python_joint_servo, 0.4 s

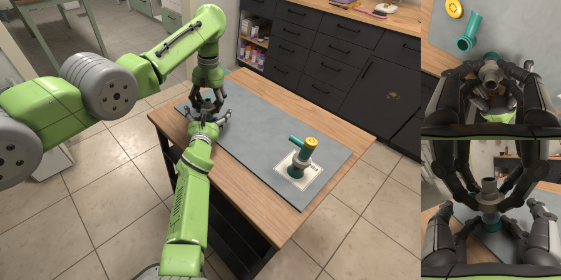R joints -48 22 -6 65 -55 -7 150, 557 297 46, 72 67 -21, 68 -73 -1, 126, tips 18 -75 147, 18 72 147, -18 26 150, -18 -27 150. L joints 12 7 69 23 44 -125 154, 563 303 76, -3 -1 -100, 53 -85 -1, 19, tips 20 17 144, 18 -19 145, -18 -21 145, -18 22 145. Torso joints 743. Base. Camera 211 -125 528, 43 51 -75, 76 -65 0
right.servo_j([-0.835, 0.386, -0.108, 1.139, -0.967, -0.117, 2.618])
right.gripper.move(0.126)
right.move_thumb(0.018, -0.075, 0.147)
right.move_index(0.018, 0.072, 0.147)
right.move_middle(-0.018, 0.026, 0.150)
right.move_ring(-0.018, -0.027, 0.150)
left.servo_j([0.215, 0.116, 1.209, 0.406, 0.773, -2.187, 2.687])
left.gripper.move(0.019)
left.move_thumb(0.020, 0.017, 0.144)
left.move_index(0.018, -0.019, 0.145)
left.move_middle(-0.018, -0.021, 0.145)
left.move_ring(-0.018, 0.022, 0.145)
torso.move(0.743)
base.move(0.000, 0.000, 0.000)

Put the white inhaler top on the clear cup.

right.servo_j([-0.835, 0.384, -0.102, 1.136, -0.955, -0.117, 2.606])
right.move_middle(-0.018, 0.021, 0.149)
right.move_ring(-0.018, -0.021, 0.149)
left.servo_j([0.200, 0.121, 1.093, 0.570, 0.795, -2.260, 1.915])
left.gripper.move(0.005)
left.move_thumb(0.016, -0.014, 0.126)
left.move_index(0.021, 0.029, 0.112)
left.move_middle(-0.015, 0.027, 0.112)
left.move_ring(-0.015, -0.028, 0.110)
